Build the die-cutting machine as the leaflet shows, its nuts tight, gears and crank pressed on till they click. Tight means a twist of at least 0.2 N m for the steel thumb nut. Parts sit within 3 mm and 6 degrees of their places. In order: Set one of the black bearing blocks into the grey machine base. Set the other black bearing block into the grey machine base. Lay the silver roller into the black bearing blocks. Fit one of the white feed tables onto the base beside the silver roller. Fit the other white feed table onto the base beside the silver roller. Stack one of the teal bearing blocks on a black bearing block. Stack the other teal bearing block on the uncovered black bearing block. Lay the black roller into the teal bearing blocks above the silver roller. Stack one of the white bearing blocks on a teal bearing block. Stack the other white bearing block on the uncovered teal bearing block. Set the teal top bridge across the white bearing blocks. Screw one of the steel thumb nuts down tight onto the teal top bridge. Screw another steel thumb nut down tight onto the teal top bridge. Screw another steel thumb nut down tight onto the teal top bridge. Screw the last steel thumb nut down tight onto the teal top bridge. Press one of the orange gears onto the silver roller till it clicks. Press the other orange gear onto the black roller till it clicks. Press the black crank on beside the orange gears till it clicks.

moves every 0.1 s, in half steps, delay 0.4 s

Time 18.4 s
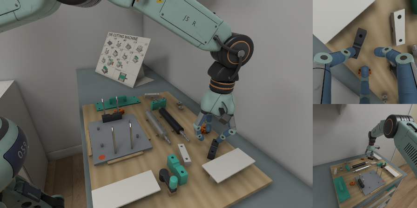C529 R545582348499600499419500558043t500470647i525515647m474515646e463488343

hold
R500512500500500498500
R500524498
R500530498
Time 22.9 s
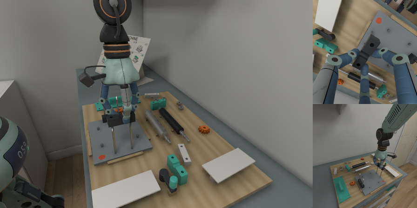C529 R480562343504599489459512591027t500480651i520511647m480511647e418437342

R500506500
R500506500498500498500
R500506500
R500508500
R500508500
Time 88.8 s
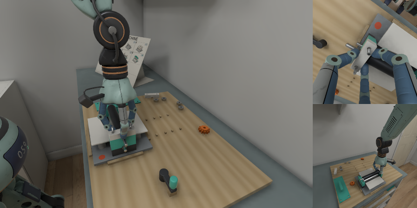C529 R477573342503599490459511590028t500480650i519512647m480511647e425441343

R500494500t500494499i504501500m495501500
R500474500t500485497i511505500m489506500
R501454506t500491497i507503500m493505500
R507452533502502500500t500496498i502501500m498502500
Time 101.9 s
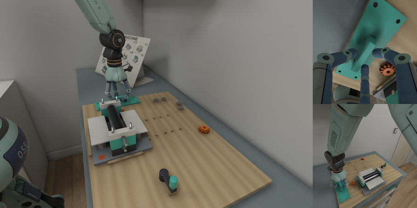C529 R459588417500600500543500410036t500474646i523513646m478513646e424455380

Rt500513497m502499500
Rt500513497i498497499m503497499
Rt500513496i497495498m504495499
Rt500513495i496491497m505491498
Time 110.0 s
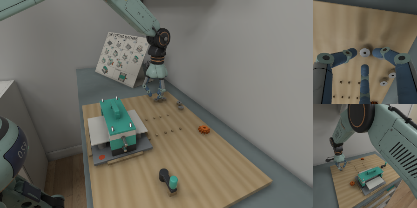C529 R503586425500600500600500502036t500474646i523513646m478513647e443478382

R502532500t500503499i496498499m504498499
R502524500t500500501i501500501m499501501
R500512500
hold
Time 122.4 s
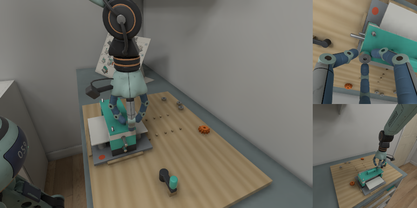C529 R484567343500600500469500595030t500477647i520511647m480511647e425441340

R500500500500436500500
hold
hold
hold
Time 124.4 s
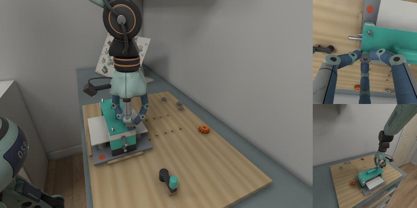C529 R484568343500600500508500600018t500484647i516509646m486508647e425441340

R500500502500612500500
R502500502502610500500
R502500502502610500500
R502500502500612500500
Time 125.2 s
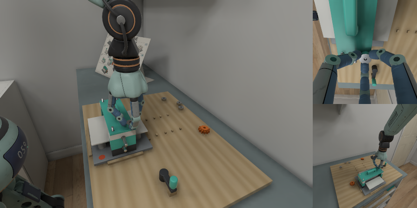C529 R484568343500600500600500496018t500484647i516509646m486508647e425441340

R502500500500610498500
R502500500500610498500
R502500498500610500500
R502500498500610500500
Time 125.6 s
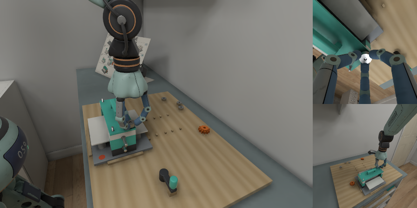C529 R484568344499600500557500418018t500484647i516509646m486508647e425442340

R502500498500610500500
R500500498500610500500
R500500498500612500500
R500500498500604500500
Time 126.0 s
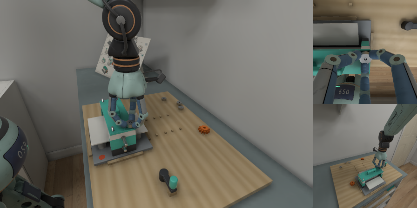C529 R484568344500600500479500402018t500484647i516509646m486508647e425441340

R500500498500566500500
hold
hold
hold
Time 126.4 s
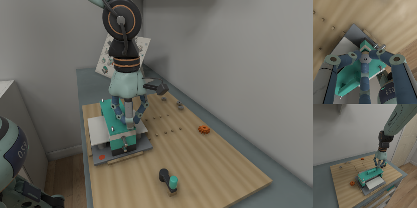C529 R484568344500600501414500449018t500484647i516509646m486508647e425441340

R498500498498496502500t500508497i491495496m510494496
R498500498498492502500t500499500i499500500m501500500
R498500498500482500500t500498500i502501500m498501500
R500500498500466500500t500496500i504502500m497502500
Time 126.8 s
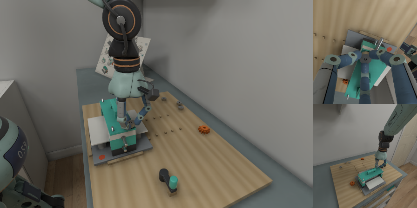C529 R484568344500600501403500476018t500484647i516509646m486508647e425441340

R500500500500434500500t500494499i506503500m495504499
R500500500500406500500i504502500m496504499
R500500500500392500500i501501500
R500500500500392500500t500499500m499501500
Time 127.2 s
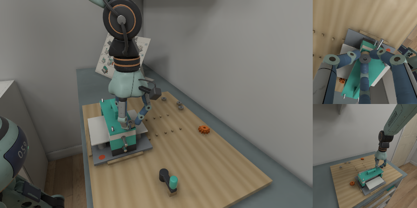C529 R484568343500600500406500467022t500481647i517510646m483508648e425441340

R500500500500390500500
R500500500500390500500t500501500
R500500500500388500500
R500500500500388500500
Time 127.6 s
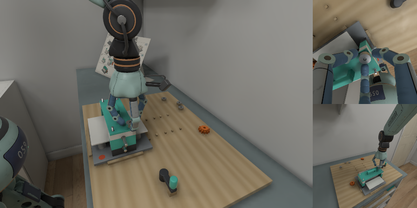C529 R484568343500600500448500415032t500476646i521512646m479512647e425441340

R500500500500388500500
R500500500500390500500
R500500500500392500500
R500500500500390500500
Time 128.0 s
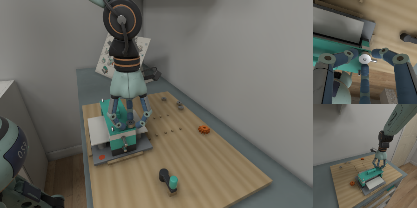C529 R484568344500600500528500404031t500477646i520512646m479512647e425441340

R500500500500388500500
R500500500500390500500
R500500500500390500500
R500500500500392500500
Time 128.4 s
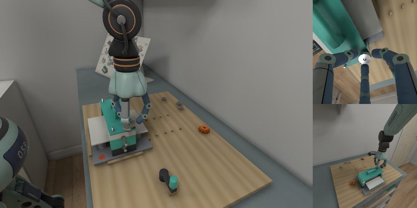C529 R484568344500600500589500455031t500477646i520512646m479512647e425441340

R500500500500390500500
R500500500500390500500
R500500500498390500500
R500500500498390500500
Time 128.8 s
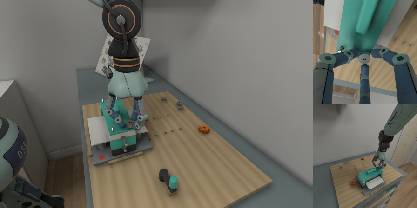C529 R484568344500600500594500534031t500477646i520512646m479512647e425441340

R500500500500390500500
R500500500500388500500
R500500500500392500500
R500500500500390500500
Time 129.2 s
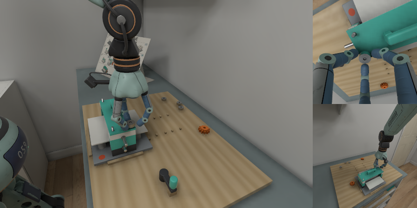C529 R484568344500600500539500592031t500477646i520512646m479512647e425441340

R500500500500388500500
R500500500500390500500
R500500500500392500500
R500500500500398500500
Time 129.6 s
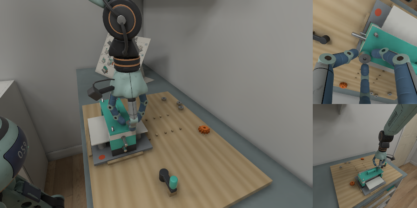C529 R484568344500600500460500592031t500477646i520512646m479512647e425441340

R500500500500434500500
R500500500500476498500
hold
R500500500500500500500
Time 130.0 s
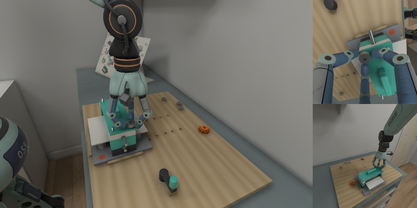C529 R484568344499600500406499534031t500477646i520512646m479512647e426442340

hold
Rt500506500i496497500m506497500
R500500500500504500500t500501500i499499500m503498499
R500500500500508500500t500506498i492495497m508495496
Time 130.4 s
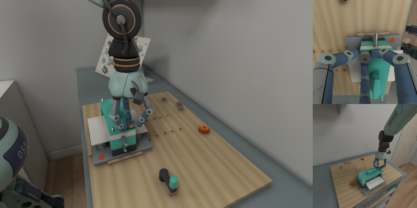C529 R484568344500600500401500514031t500477646i520512646m479512647e425441340

R500500500500518500500t500505500i496498500m505497500
R500500500500532500500t500504501i499500501m503499501
R500500500500564500500t500499500i498499499m501499500
R500502500500594500500t500505497i490495495m507494495
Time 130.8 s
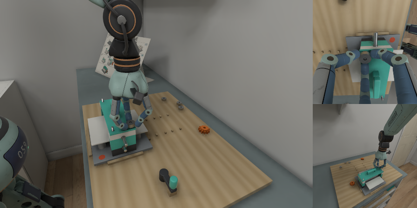C529 R484568344500600500401500516025t500480646i518510646m483510646e425441340

R500502500500608500500t500511494i484491491m513490491
R500500500500610500500t500512494i484491491m514490491
R500500498500612500500
R500500498500610500500i486492492m513490492
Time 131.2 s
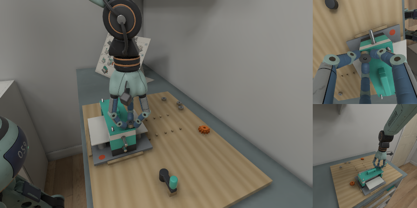C529 R484568344500600500413500550021t500481647i517509646m485510647e425441340

R500498500500610500500
R500498500500610502500
R500500500500610500500
R500500500500612500500
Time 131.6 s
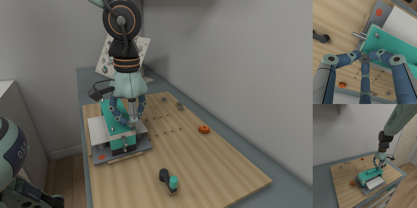C529 R484568344500600500477500597018t500483646i515509645m486510645e425441340

R500498500500610500500
R500498500500610500500
R498498500500610500500
R498500500502610500500m512489491
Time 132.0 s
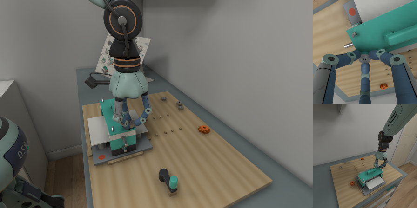C529 R484568344500600500556500583018t500482646i514509645m486509645e426442340

R500500500500612500500
R500498500500612500500
R498498502500608500500
R498498500500608500500
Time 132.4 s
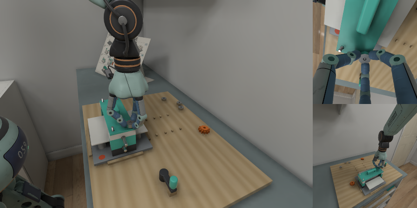C529 R484568343500600500599501517018t500482646i514509645m486509645e426442340

R500498500500610500500
R500498502500610500500i488491493m513489492
R500498502500612500500
R500498502500610500500
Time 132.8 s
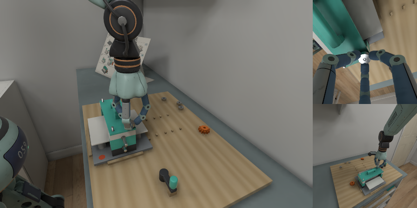C529 R484568343499600500579501439018t500483646i514509645m485509645e426442340

R500498502498610500500
R500498502498610500500
R500498502500608500500
R500498502500610498500
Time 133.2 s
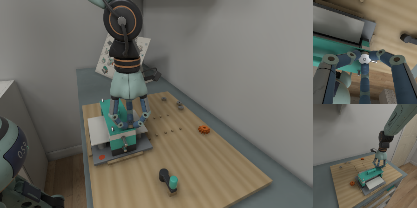C529 R484568343499600500509501400018t500483646i514509645m485509645e426442340

R502498502500610500500
R502498502500602500500
R502498500500566500500t500512494i488490493
hold
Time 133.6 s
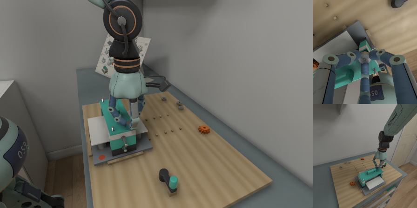C529 R484568343499600500441500419018t500483646i514509645m485509645e426442340

hold
hold
R502498500500496500500t500506497i494495496m507494496
R502498500500492500500t500500501i499500500m501500500
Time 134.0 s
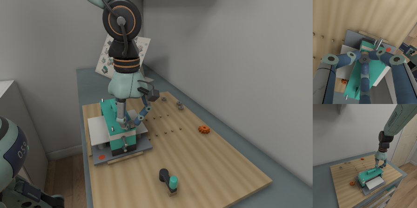C529 R484568343500600500403500476018t500482646i514509645m485509645e426442340

R502498500500482500500t500498500i502501500m498501500
R502500500500466500500t500497500i503501500m498501500
R500500500500434500500
R500500500500406500500
R500500500500394500500i501500500
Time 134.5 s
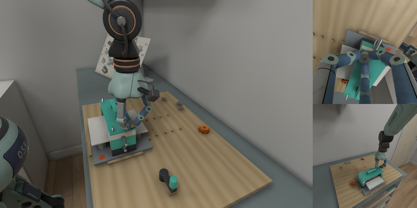C529 R484568343499600500403500474020t500482646i515509646m485509645e426442340

R500500500500392500500t500499500i501501500m499501500
R500500500500390500500
R500500500500390500500m499501500
R500500500500388500500t500499501i501500501m498501501
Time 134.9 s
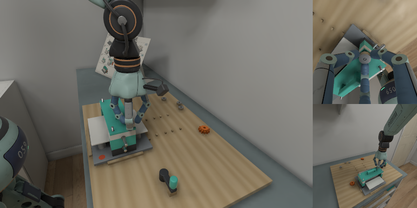C529 R484568343499600500419500442025t500479646i517511646m483510645e426442340

R500500500502388500500i502500501
R500500500502390500500
R500500500500390500500t500499500
R500500500500390500500
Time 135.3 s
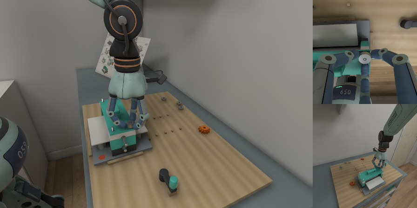C529 R484568343499600500496500400027t500478646i518511646m482511645e426442340

R500500500500390500500m499500500
R500500500500390500500
R500500500500390500500
R500500500500390500500
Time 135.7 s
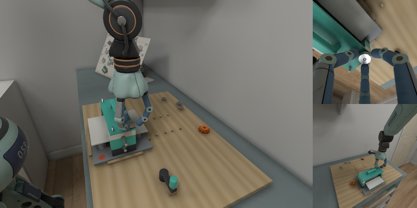C529 R484568343500600500571500429029t500477647i520511647m481511646e426442340

R500500500500392500500
R500500500500390500500
R500500500500388500500
R500500500500390500500
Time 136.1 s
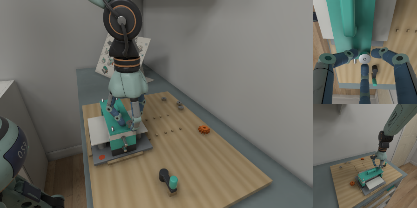C529 R484568344500600500600500494030t500477647i520511647m480511646e426442340

R500500500500390500500
R500500500500390500500
R500500500500392500500
R500500500500392500500
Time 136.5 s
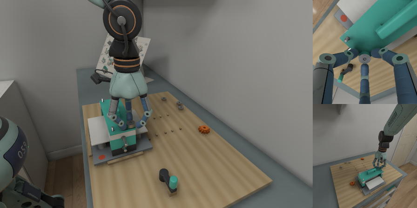C529 R484568344500600500565500576030t500477647i520511647m480511646e426442340

R500500500500390500500
R500500500500390500500
R500500500500390500500
R500500500500392498500
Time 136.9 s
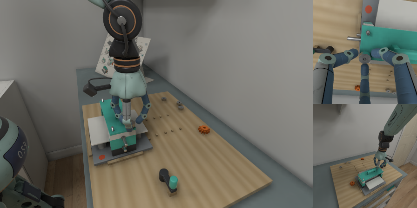C529 R484568344500600500489500599030t500477647i520511647m480511646e426442340

R500500500500396498500
R500500500500436500500
R500500500500476500500
hold
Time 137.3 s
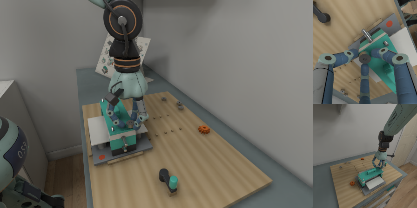C529 R484568344499600500426499568030t500477647i520511647m480511646e426442340

hold
R500500500500504500500t500506500i495497500m505498500
R500500500500510500500t500502499i498499499m502499499
R500500500500518500500t500506498i492496497m508496497
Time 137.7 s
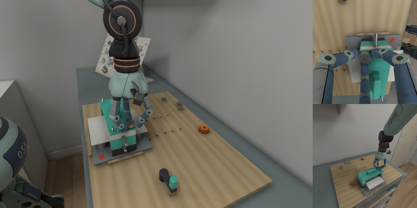C529 R484568344500600500401500514030t500477647i520511647m480511646e426442340

R500500500500532500500t500505500i496498500m504498500
R500500500500564500500t500503501i501501501m502499501
R500500500500592500500t500500499i497499499m501499500
R498500500500608502500t500505496i489496494m508494495
